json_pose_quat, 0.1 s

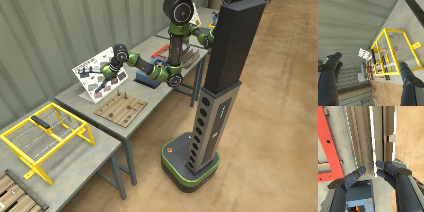R 603 -372 983, -8 -3 -100, -93 -35 8, 22, tips 0 -20 146, 12 19 147, -12 19 147. L 261 663 1246, 36 87 -34, -13 -32 -94, 126, tips 0 75 145, 12 -74 147, -12 -74 147. Base. Camera -625 867 1846, 58 -44 -68, -60 -80 1
{"right": {"position": [0.603, -0.372, 0.983], "rotation": [0.034, 0.822, -0.567, -0.023], "gripper": 0.022, "thumb": [0.000, -0.020, 0.146], "index": [0.012, 0.019, 0.147], "middle": [-0.012, 0.019, 0.147]}, "left": {"position": [0.261, 0.663, 1.246], "rotation": [0.563, -0.803, 0.158, -0.111], "gripper": 0.126, "thumb": [0.000, 0.075, 0.145], "index": [0.012, -0.074, 0.147], "middle": [-0.012, -0.074, 0.147]}, "base": [0.000, 0.000, 0.000]}

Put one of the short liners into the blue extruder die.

{"right": {"position": [0.554, -0.391, 0.980], "rotation": [0.035, 0.822, -0.567, -0.025]}, "left": {"position": [0.260, 0.663, 1.246]}}
